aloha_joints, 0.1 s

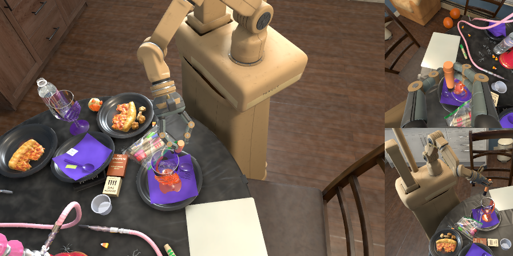R joints 86 37 96 47 61 -44, 246 -373 311, 72 -16 -68, -21 -98 1, 14, tips 0 -14 121, 10 14 123, -10 15 123. Torso joints 541. Camera 582 -533 923, -48 28 -83, 55 84 -3
[1.498, 0.646, 1.669, 0.816, 1.062, -0.764, 0.13, 0.000, -0.014, 0.121, 0.010, 0.014, 0.123, -0.010, 0.015, 0.123, 0.541]

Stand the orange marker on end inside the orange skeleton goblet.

[1.578, 0.733, 1.612, 0.927, 1.132, -0.862, 0.00, 0.000, -0.001, 0.115, 0.010, 0.003, 0.119, -0.010, 0.004, 0.119, 0.541]
